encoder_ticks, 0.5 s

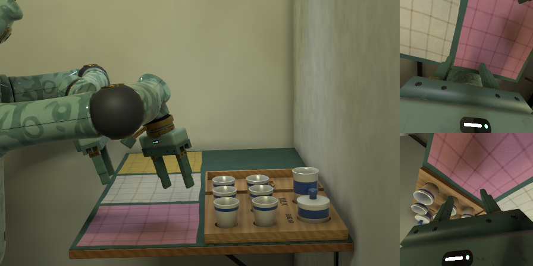R joints 115 36 -97 109 -130 104 9, 546 -147 95, 24 -7 -97, -51 84 -18, 62. L joints 109 14 -89 124 114 -111 129, 409 -6 92, 26 -7 -96, -29 -96 -1, 62. Torso joints 193. Base. Camera 240 -1338 467, 29 94 -21, 95 -30 -4
3355,2452,949,3288,566,3233,2148,62,3289,2210,1040,3458,3350,784,3512,62,193,0,0,2048

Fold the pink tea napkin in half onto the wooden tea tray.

3306,2455,969,3301,493,3247,2384,62,3283,2124,1031,3410,3342,782,3540,62,193,0,0,2048
